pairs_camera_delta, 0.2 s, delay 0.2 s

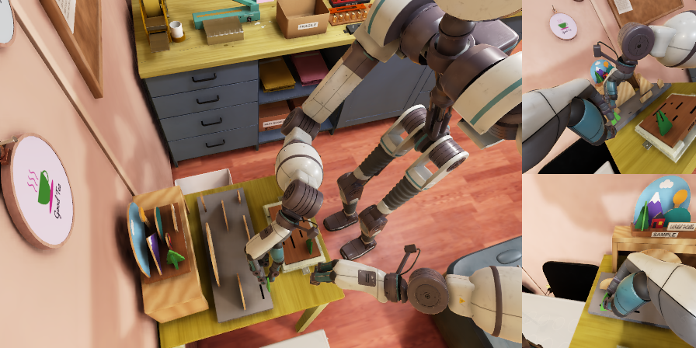R 15 288 925, 8 90 43, -99 14 -9, 0, tips 21 46 153, 25 66 155, 9 54 82. L 168 275 884, -46 34 82, 88 33 35, 13, tips 21 -41 153, 30 -74 155, 6 -75 154. Base. Camera 1039, 1 -53 -85

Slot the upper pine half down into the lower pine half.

R: position x=+42 y=-39 z=+7 rotation rx=+0.2 ry=-12.8 rz=-21.2 grip=+1 thumb thumb_x=+1 thumb_y=+11 thumb_z=-4 index index_x=+2 index_y=-10 index_z=-4 middle middle_x=+0 middle_y=+1 middle_z=-3 | L: position x=+0 y=-1 z=+0 rotation rx=-0.1 ry=+0.0 rz=+0.0 grip=+1 thumb thumb_x=+0 thumb_y=+0 thumb_z=+0 index index_x=+0 index_y=+0 index_z=+0 middle middle_x=+0 middle_y=+1 middle_z=+0 | base forward=+0 left=+0 turn_left=+0.0
